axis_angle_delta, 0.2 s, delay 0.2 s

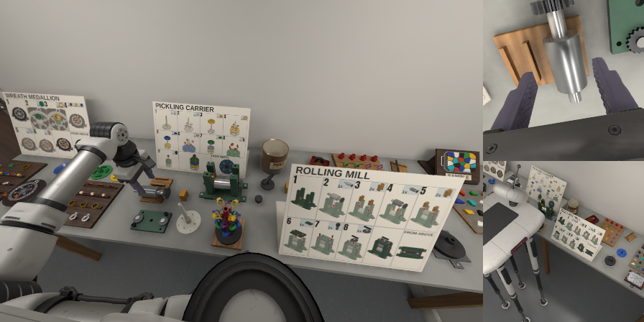R 550 413 975, 1 0 -100, -100 -4 -1, 58. Base. Head 9 46. Camera 250 12 1458, 69 10 -72, 15 -99 0

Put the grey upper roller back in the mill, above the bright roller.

position: -0.2 0.0 -4.0; rotation: 0.58 0.82 0.00 0.7
base: 0.0 0.0 0.0
head: -0.2 0.0
